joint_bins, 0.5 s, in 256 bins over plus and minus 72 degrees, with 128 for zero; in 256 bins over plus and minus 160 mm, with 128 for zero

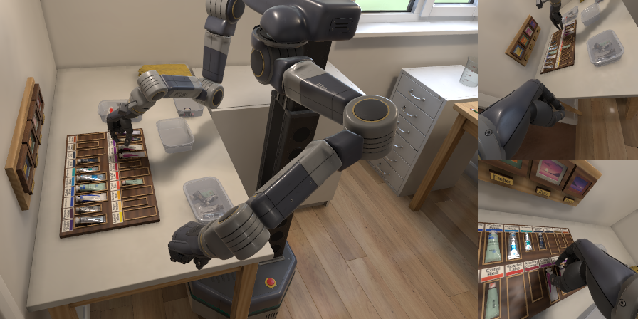R joints -35 17 -4 96 -33 -99 72, 451 -44 90, 3 9 -100, 76 -65 -3, 11, tips 15 28 124, 15 65 125, 6 44 74, -10 41 66, -21 39 60. L joints 98 89 -108 74 -47 72 83, 335 499 153, 0 0 -100, -50 87 0, 0, tips 14 -39 125, 18 -50 125, 7 -43 73, -10 -41 65, -21 -39 59. Torso joints 666. Base. Camera 451 947 804, -30 -72 -63, -95 31 9

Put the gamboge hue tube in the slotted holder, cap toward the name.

162 107 147 153 181 158 21 29 128 128 128 128 128 128 128 128 128 128 128 128 128 128 128 128 128 128 128 128 128 128 1 128 128 128 128 128 128 128 128 128 128 128 128 128 128 128 128 128 128 128
